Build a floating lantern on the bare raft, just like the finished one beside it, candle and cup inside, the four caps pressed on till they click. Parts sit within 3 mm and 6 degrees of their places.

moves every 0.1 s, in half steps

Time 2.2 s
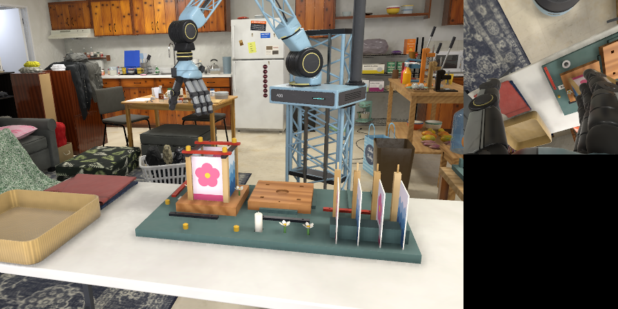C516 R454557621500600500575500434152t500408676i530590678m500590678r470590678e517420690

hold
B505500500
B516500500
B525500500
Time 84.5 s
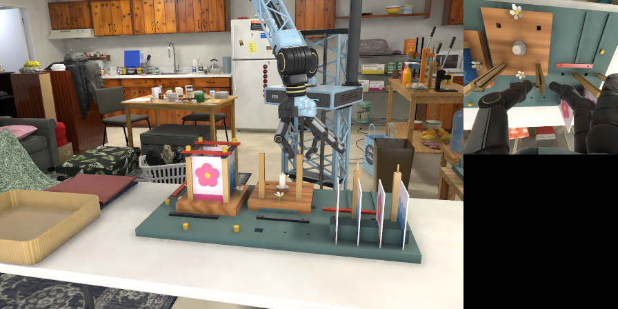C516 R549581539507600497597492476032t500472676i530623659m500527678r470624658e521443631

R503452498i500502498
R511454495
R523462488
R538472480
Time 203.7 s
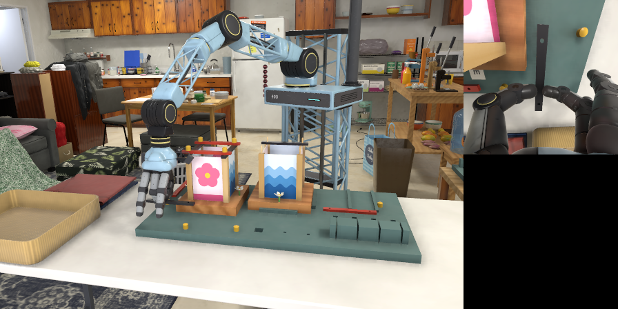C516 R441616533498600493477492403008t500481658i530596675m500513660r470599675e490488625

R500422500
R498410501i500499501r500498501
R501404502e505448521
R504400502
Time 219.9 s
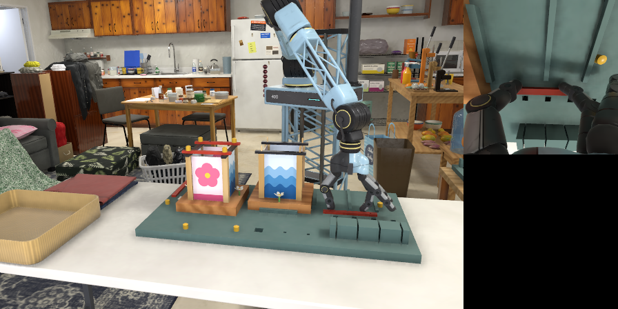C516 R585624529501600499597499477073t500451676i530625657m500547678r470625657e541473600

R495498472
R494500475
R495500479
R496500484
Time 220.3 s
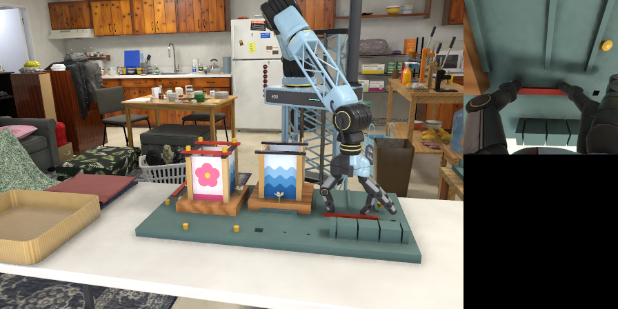C516 R584623524501600499597499477073t500451676i530625657m500547678r470625657e541476599

R498500487
R499498491
R499494498
R501488504
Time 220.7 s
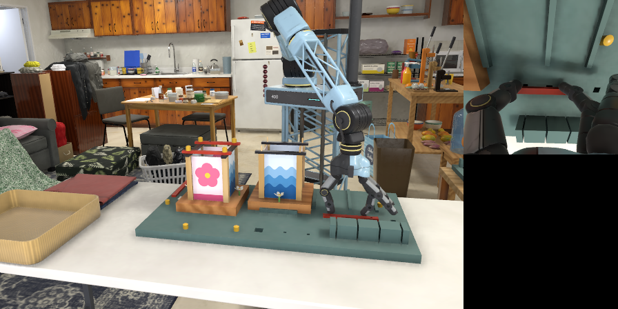C516 R584623523501600499597499477073t500451676i530625657m500547678r470625657e541477599

R501484504
R501482502
hold
hold
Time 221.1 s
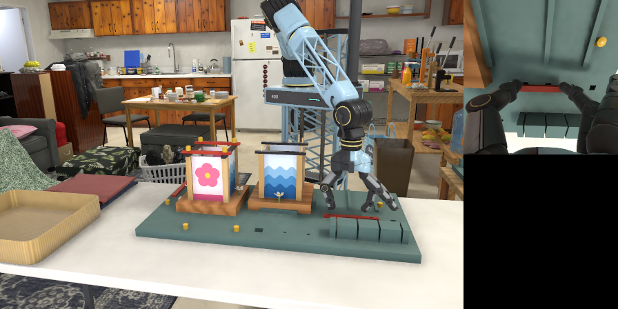C516 R584620523501600499597499477073t500451676i530625657m500547678r470625657e541475600

hold
hold
R494492499
R488486497499500498500
R475482493498498494500
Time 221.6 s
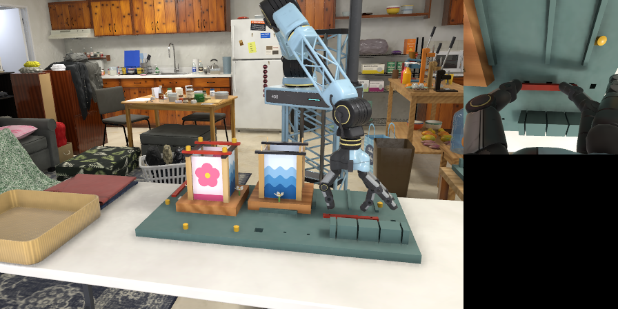C516 R583619523501600499597499477073t500451676i530625657m500547678r470625657e540474600

R464482491497498490500
R460482489499498488500
R466482490497498490500
R477488492498498494500
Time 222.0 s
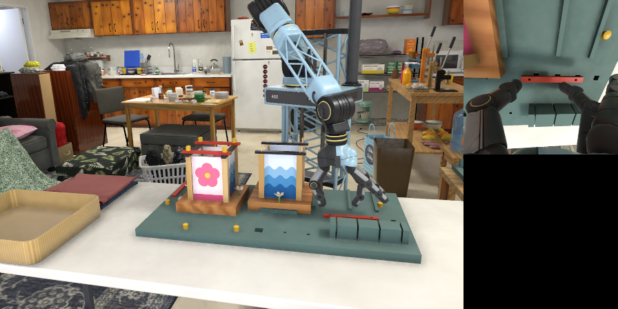C516 R575615521509600497597491479073t500451676i530625657m500547678r470625657e529474604

R486492495500500497500
R494498499500500497500
hold
hold
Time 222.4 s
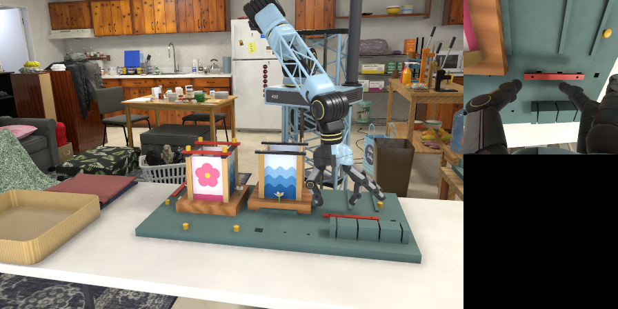C516 R573614520510599497597489479073t500451676i530625657m500547678r470625657e527475605

hold
R500510500e498510497
R497522500e497518492
R496532501e499520491
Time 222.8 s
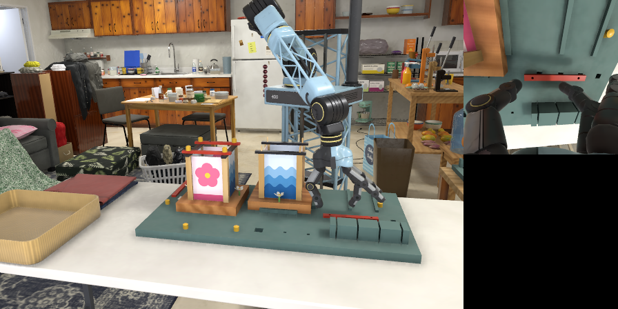C516 R573616520510599497597489479073t500451676i530625657m500547678r470625657e526477604

R498532501e501518492
R500524503e503514493
R500512500e502508496
R504504499e502506496
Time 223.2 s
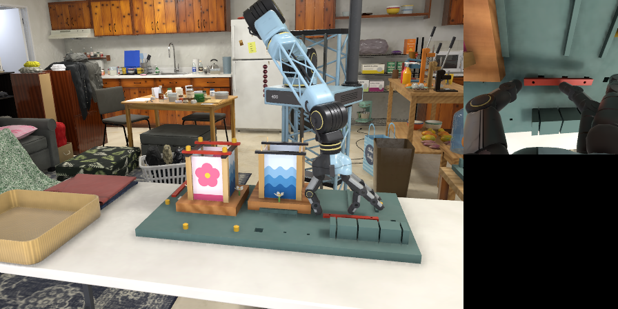C516 R573621520510599497597489479073t500451676i530625657m500547678r470625657e527480603

R509502499e506502495
R518500497e513502493
R526500496e520502490
R535500494e523504488
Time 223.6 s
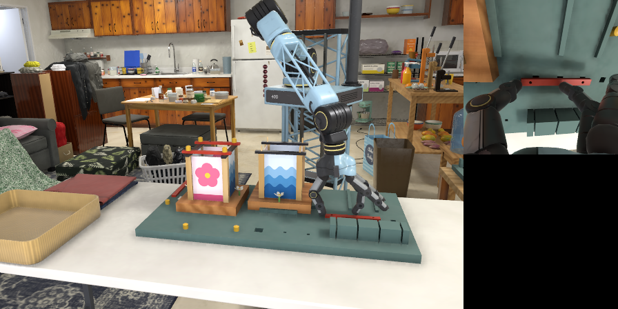C516 R576622519511599497597489479073t500451676i530625657m500547678r470625657e529480602

R543500491e528504487
R549500489e531508485
R552498490e534506485
R546498492e531504488
